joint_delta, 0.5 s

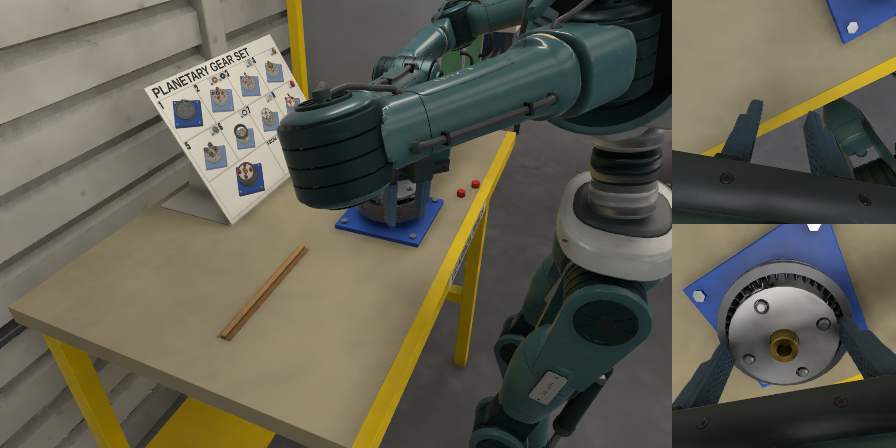R joints 70 16 -92 104 -111 88 -75, 361 5 76, 1 0 -100, -27 -96 0, 97. L joints 81 56 -99 143 73 -85 45, 272 182 131, 2 2 -100, -69 -73 -3, 40. Torso joints 491. Base. Camera 58 828 563, 39 -74 -55, -90 -44 -4

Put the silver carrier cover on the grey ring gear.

R495499495495494494498490 B500500500
